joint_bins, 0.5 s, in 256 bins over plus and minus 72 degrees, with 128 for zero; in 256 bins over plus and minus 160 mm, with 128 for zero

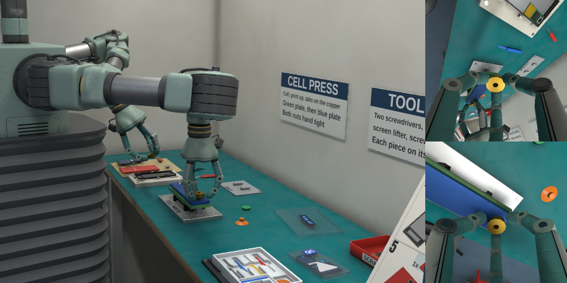R joints 91 56 -102 125 -126 96 -42, 395 -258 869, 0 0 -100, -13 -99 0, 36, tips 0 -26 146, 23 13 147, -23 13 146. L joints 101 15 -109 141 -156 89 156, 379 -19 926, 44 -30 -85, 66 75 8, 24, tips 0 19 146, 18 -10 146, -17 -9 146. Torso joints 336. Base. Camera -292 -1361 1290, 54 82 -22, 84 -55 1

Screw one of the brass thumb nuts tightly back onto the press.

139 126 114 128 134 117 28 50 128 129 128 126 127 128 130 127 128 128 128 128 128 128 128 128 16 128 128 128 128 128 128 128 128 128 128 128 128 128
